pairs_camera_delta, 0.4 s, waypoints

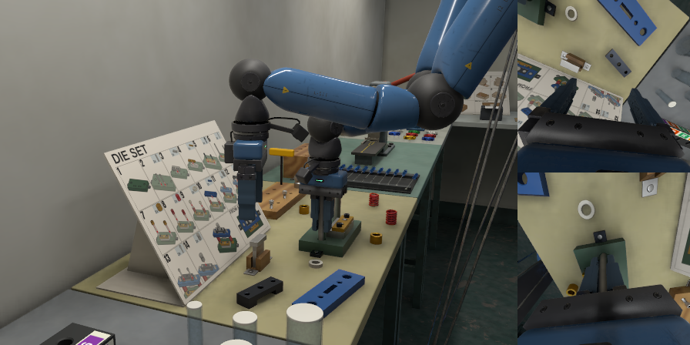R 140 116 1135, 0 97 25, -92 -10 39, 15. L -14 58 939, 0 97 24, -12 24 -96, 94. Base. Camera 450, 0 -97 -25

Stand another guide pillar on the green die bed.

R: position x=+0 y=+25 z=+7 rotation rx=-0.1 ry=+0.0 rz=-0.1 grip=-15 | L: position x=-3 y=+2 z=+0 rotation rx=+0.0 ry=+0.0 rz=-0.2 | base forward=+0 left=+0 turn_left=+0.0
